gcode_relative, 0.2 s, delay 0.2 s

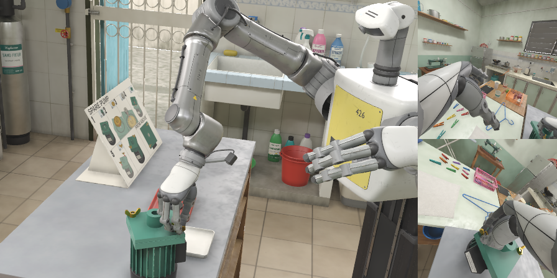R 588 58 172, 0 0 -100, 78 63 0, 7, tips 16 38 134, 26 61 136, 6 61 135, -10 44 69. L 433 415 489, 53 -58 -62, -84 -43 -32, 104, tips 9 10 133, 25 -112 135, 7 -113 135, -11 -113 131. Base. Camera 855 1054 818, -29 -88 -38, -96 29 6

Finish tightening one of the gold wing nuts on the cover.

T1 G91 G1 X0.2 Y0.7 Z0.1 A-0.2 B-0.2 C-20.1 S0.0
T1 M100 (middle) 0.4 -1.3 -0.9
T1 M100 (ring) 0.0 0.0 -1.9
T2 G91 G1 X0.1 Y0.4 Z-0.2
